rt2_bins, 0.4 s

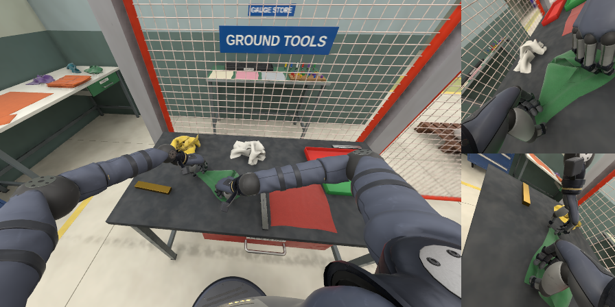R 458 -82 872, 0 0 -100, 83 56 0, 22, tips 15 28 124, 21 65 125, 4 65 125, -13 66 122, -28 68 109. L 622 7 872, 0 0 -100, -44 90 0, 22, tips 15 -28 124, 21 -65 125, 4 -65 125, -12 -66 122, -28 -68 109. Base. Head -15 45. Camera 129 -21 1479, 68 -18 -71, -26 -97 0

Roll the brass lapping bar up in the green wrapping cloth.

0 128 128 122 128 128 129 196 128 128 128 128 128 128 128 128 128 128 128 128 128 128 128 128 128 122 128 129 128 196 128 128 128 128 128 128 128 128 128 128 128 128 128 128 128 128 128 128 128 128
